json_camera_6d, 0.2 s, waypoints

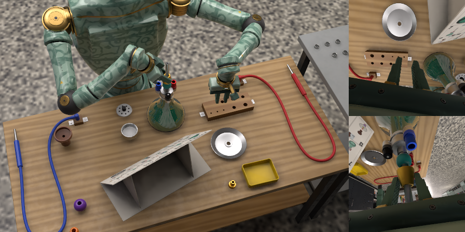R -31 -155 1803, 55 27 79, -35 -78 51, 32. L 184 -65 1801, -3 55 84, -99 8 -9, 22. Base. Camera 1719, 3 -55 -84
{"right": {"position": [-0.031, -0.155, 1.803], "rotation": [-0.758, 0.557, 0.340, -0.347, -0.785, 0.514], "gripper": 0.032}, "left": {"position": [0.184, -0.065, 1.801], "rotation": [0.120, 0.833, -0.540, -0.992, 0.085, -0.090], "gripper": 0.022}, "base": [0.000, 0.000, 0.000]}

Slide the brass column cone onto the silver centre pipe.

{"right": {"position": [-0.031, -0.150, 1.813], "rotation": [-0.757, 0.558, 0.340, -0.349, -0.786, 0.511], "gripper": 0.023}, "left": {"position": [0.184, -0.065, 1.802], "rotation": [0.120, 0.833, -0.540, -0.992, 0.085, -0.090], "gripper": 0.022}, "base": [0.000, 0.000, 0.000]}
